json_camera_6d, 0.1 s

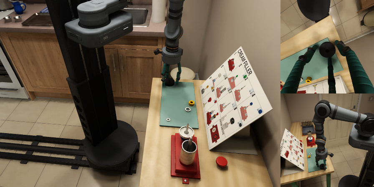R 166 -74 1178, 2 75 66, -16 -65 75, 74. Base. Camera 1615, -2 -75 -66
{"arm": {"position": [0.166, -0.074, 1.178], "rotation": [-0.987, 0.124, -0.106, -0.162, -0.647, 0.745], "gripper": 0.074}, "base": [0.000, 0.000, 0.000]}

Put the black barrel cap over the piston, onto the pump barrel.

{"arm": {"position": [0.166, -0.073, 1.180], "rotation": [-0.986, 0.126, -0.106, -0.163, -0.645, 0.746], "gripper": 0.074}, "base": [0.000, 0.000, 0.000]}
